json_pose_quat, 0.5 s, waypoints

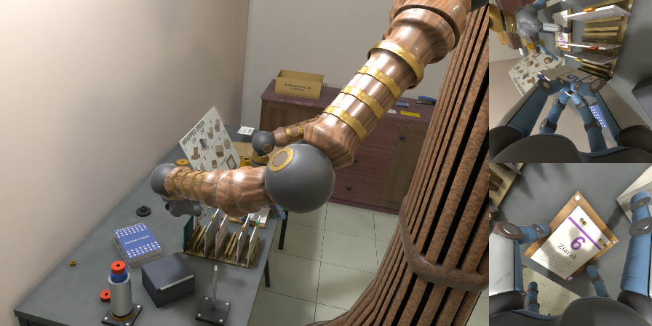R 497 -195 28, 10 -1 -99, 0 -100 1, 116, tips 0 -68 179, 133 0 168, 0 68 179, -133 0 168. L 608 93 205, 1 -74 -67, -71 47 -52, 4, tips 0 11 177, 11 0 177, -1 -13 177, -13 -1 177. Base. Camera 263 1052 878, 19 -87 -46, -97 -25 7
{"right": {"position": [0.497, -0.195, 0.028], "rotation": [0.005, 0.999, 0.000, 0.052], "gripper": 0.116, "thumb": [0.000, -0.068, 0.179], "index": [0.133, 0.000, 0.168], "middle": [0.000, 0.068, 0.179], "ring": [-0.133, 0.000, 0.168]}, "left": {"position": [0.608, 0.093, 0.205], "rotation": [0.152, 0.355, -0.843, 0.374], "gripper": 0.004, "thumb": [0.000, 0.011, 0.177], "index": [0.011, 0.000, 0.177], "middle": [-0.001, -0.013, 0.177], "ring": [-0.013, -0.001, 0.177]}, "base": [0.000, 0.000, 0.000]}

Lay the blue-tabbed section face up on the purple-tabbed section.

{"right": {"position": [0.497, -0.194, 0.148], "rotation": [-0.004, 0.994, 0.099, 0.053], "gripper": 0.119, "thumb": [0.000, -0.070, 0.179], "index": [0.146, 0.000, 0.158], "middle": [0.000, 0.069, 0.179], "ring": [-0.146, 0.000, 0.158]}, "left": {"position": [0.607, 0.091, 0.228], "rotation": [0.244, 0.430, -0.776, 0.392], "gripper": 0.000, "thumb": [0.000, -0.006, 0.166], "index": [-0.016, -0.001, 0.157], "middle": [0.002, 0.013, 0.158], "ring": [0.013, 0.003, 0.159]}}
